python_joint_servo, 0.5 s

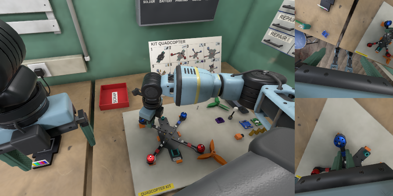R joints 95 42 -87 100 77 -84 22, 493 -205 870, 0 1 -100, 60 -80 0, 13. L joints 109 22 -65 119 -80 112 -82, 360 68 1097, 0 0 -100, 0 -100 0, 110. Torso joints 450. Base. Head -25 43. Camera 163 -35 1370, 66 -31 -68, -42 -91 0
right.servo_j([1.666, 0.727, -1.520, 1.742, 1.345, -1.468, 0.377])
right.gripper.move(0.013)
left.servo_j([1.903, 0.388, -1.141, 2.069, -1.401, 1.951, -1.435])
left.gripper.move(0.110)
torso.move(0.450)
base.move(0.000, 0.000, 0.000)
head.move(-0.435, 0.752)

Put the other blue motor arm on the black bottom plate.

right.servo_j([1.642, 0.722, -1.528, 1.726, 1.324, -1.446, 0.371])
right.gripper.move(0.000)
